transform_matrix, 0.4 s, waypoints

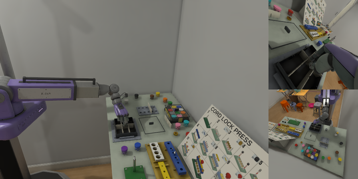R 647 203 845, 6 -10 -99, 61 -79 11, 2, tips 16 42 121, 23 62 123, 6 55 123, -8 28 64, -17 31 56. Base. Camera 823 -731 1539, -11 90 -43, 99 13 1
matrix: 0.792 0.607 0.060 0.647 0.610 -0.786 -0.096 0.203 -0.011 0.112 -0.994 0.845; gripper: 0.002; thumb: 0.016 0.042 0.121; index: 0.023 0.062 0.123; middle: 0.006 0.055 0.123; ring: -0.008 0.028 0.064; little: -0.017 0.031 0.056
base: 0.000 0.000 0.000

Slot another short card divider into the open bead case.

matrix: 0.773 0.631 0.063 0.654 0.634 -0.768 -0.095 0.205 -0.012 0.113 -0.994 0.867; gripper: 0.014; thumb: 0.015 0.035 0.121; index: 0.023 0.066 0.122; middle: 0.006 0.062 0.122; ring: -0.008 0.028 0.067; little: -0.017 0.030 0.061
